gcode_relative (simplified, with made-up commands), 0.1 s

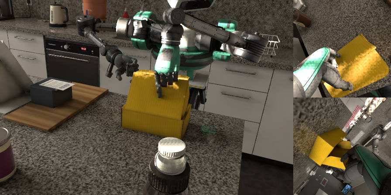R 478 -105 132, 95 30 -13, -32 93 -18, 17, tips 16 25 124, 15 69 125, 7 43 74, -10 40 66, -21 40 59. L 522 57 164, -49 -1 -87, -87 -4 49, 65, tips 16 7 124, 15 -102 125, 6 -44 74, -10 -40 66, -21 -39 59. Base. Camera 1342 289 474, -86 -31 -40, -36 93 5

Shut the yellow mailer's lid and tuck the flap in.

T1 G91 G1 X0.4 Y-2.7 Z1.1 A0.0 B0.0 C0.0 S16.9
T2 G91 G1 X0.0 Y0.0 Z0.0 A0.0 B0.0 C0.0 S62.9
